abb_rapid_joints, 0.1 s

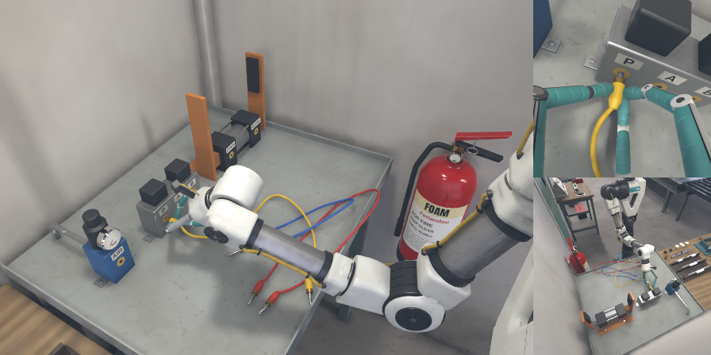R joints 16 -9 -13 94 -20 -68 113, 703 -140 52, 71 -7 -70, -15 -99 -6, 5, tips 0 -17 196, 3 3 201, -3 4 201. Torso joints 448. Base. Camera 162 332 763, 39 -65 -65, -87 -50 -2
MoveAbsJ [16.1,-8.9,-13.0,93.8,-19.5,-67.6,113.5], vmax, fine, tool0;
g_MoveTo 4.9;
Set_thumb [0.0,-17.5,196.4];
Set_index [2.9,3.3,200.7];
Set_middle [-3.0,3.6,200.6];
Set_torso [448.2];
Set_base [0.0,0.0,0.0];

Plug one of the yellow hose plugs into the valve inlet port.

MoveAbsJ [17.2,-8.2,-9.8,93.8,-11.7,-66.2,114.0], vmax, fine, tool0;
g_MoveTo 80.8;
Set_thumb [0.0,21.5,178.7];
Set_index [-50.9,-30.0,157.9];
Set_middle [51.7,-29.8,157.6];
Set_base [0.2,0.0,0.0];
